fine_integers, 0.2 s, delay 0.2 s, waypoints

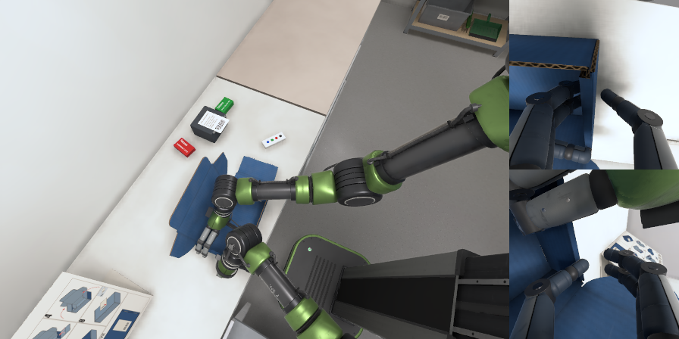R 536 129 100, 8 86 -50, -4 50 86, 20, tips 0 -16 144, 12 21 147, -12 21 147. L 472 128 38, 27 -5 -96, -1 100 -5, 17, tips 0 18 145, 12 -16 146, -12 -17 147. Base. Camera 323 132 903, 21 -37 -91, -90 -43 -4
53632,12942,9989,83,26462,15222,1951,0,-1551,14359,1151,2112,14663,-1152,2107,14665,47152,12779,3757,-261,28707,-756,1712,0,1764,14549,1151,-1625,14623,-1152,-1691,14679,0,0,0

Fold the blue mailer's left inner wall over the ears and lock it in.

53482,12664,10944,156,26593,15125,5880,0,-5486,14726,1151,2209,14658,-1152,2104,14678,47325,12789,3667,-228,28743,-800,1626,0,1693,14584,1151,-1638,14619,-1152,-1615,14673,3,13,4
